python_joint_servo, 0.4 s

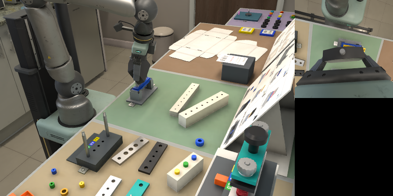R joints -69 -13 -53 114 -1 84 2, 338 63 150, -21 10 -97, -25 96 15, 105. Torso joints 352. Camera 824 -751 623, -42 73 -54, 88 46 -6
arm.servo_j([-1.197, -0.225, -0.926, 1.983, -0.021, 1.471, 0.031])
arm.gripper.move(0.105)
torso.move(0.352)

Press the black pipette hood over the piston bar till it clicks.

arm.servo_j([-1.187, 0.002, -0.981, 1.880, 0.127, 1.706, 0.066])
arm.gripper.move(0.090)
